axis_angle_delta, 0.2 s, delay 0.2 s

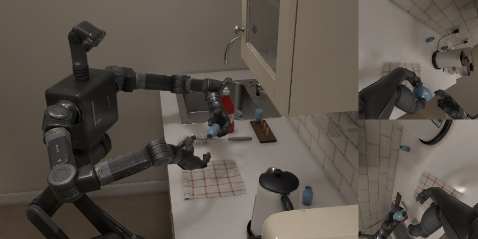R 540 -121 1101, 0 100 0, 58 0 -82, 64, tips 15 7 124, 23 86 126, 6 86 125, -10 40 66, -22 39 59. L 551 39 1098, -8 -99 -13, -69 -4 72, 31, tips 16 -22 124, 24 -68 126, 6 -68 126, -10 -43 56, -22 -42 51. Base. Camera 959 -1378 1875, -33 83 -45, 94 35 -4

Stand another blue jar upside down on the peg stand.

right position: 0.1 -0.3 -0.1; gripper: 6.4; thumb: 0.0 0.0 0.0; index: 0.0 0.0 0.0; middle: 0.0 0.0 0.0; ring: 0.0 0.0 0.0; little: 0.0 0.0 0.0
left position: 1.9 6.4 -0.6; rotation: 0.80 -0.44 -0.40 17.2; gripper: 1.6; thumb: 0.1 -1.3 -0.2; index: -0.1 0.6 -0.1; middle: 0.0 0.7 -0.2; ring: 0.0 0.1 0.0; little: 0.0 0.0 0.0
base: 0.0 0.0 0.0
